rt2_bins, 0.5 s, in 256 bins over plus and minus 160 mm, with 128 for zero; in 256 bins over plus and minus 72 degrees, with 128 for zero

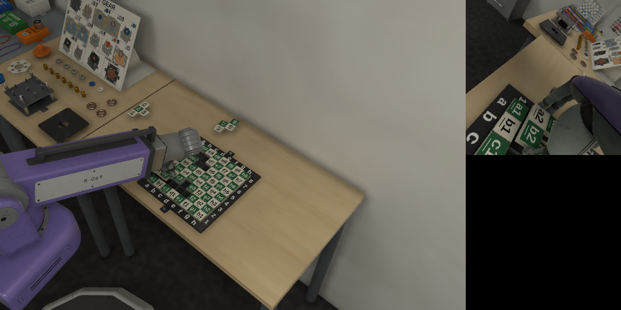R 497 -69 843, 1 2 -100, 19 98 2, 55, tips 15 12 122, 24 81 123, 6 81 123, -8 28 65, -17 31 57. Base. Camera -172 -684 1907, 59 32 -74, 50 -87 2

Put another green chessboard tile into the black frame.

0 128 128 115 129 129 129 146 128 128 128 128 128 128 128 128 128 128 128 128 128 128 128 128 128 128
